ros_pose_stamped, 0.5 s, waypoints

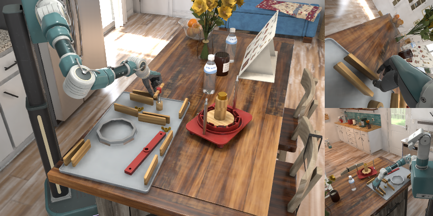R 464 -227 53, 21 -15 -97, 60 80 1, 11, tips 15 29 125, 15 65 125, 6 44 74, -10 40 66, -22 39 60. Base. Camera 79 -1581 904, 25 79 -56, 95 -31 -2
pose: {position: {x: 0.4638, y: -0.2271, z: 0.0528}, orientation: {x: 0.313, y: 0.941, z: -0.038, w: 0.125}}
gripper: {position: 0.0109}
thumb: {thumb_x: 0.0153, thumb_y: 0.0285, thumb_z: 0.1247}
index: {index_x: 0.0151, index_y: 0.0648, index_z: 0.1251}
middle: {middle_x: 0.0062, middle_y: 0.0440, middle_z: 0.0744}
ring: {ring_x: -0.0098, ring_y: 0.0402, ring_z: 0.0662}
little: {little_x: -0.0216, little_y: 0.0394, little_z: 0.0600}
base: {forward: 0.0000, left: 0.0000, turn_left: 0.000}

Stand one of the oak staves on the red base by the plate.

pose: {position: {x: 0.4637, y: -0.2264, z: 0.0375}, orientation: {x: 0.313, y: 0.941, z: -0.037, w: 0.124}}
thumb: {thumb_x: 0.0154, thumb_y: 0.0287, thumb_z: 0.1245}
index: {index_x: 0.0148, index_y: 0.0653, index_z: 0.1251}
middle: {middle_x: 0.0058, middle_y: 0.0438, middle_z: 0.0742}
little: {little_x: -0.0214, little_y: 0.0395, little_z: 0.0601}
base: {forward: -0.0002, left: 0.0002, turn_left: 0.000}
